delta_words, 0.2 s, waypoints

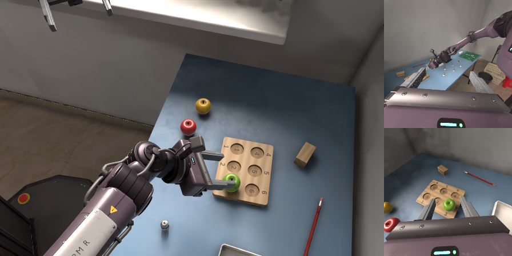R 66 676 347, 77 60 23, 30 0 -96, 62. L -238 447 593, 38 20 -90, -92 2 -38, 110. Camera 786, -1 82 57, 100 1 0

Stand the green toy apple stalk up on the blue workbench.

R down 3 away 2 tipaway 0 L right 0 tipaway 0
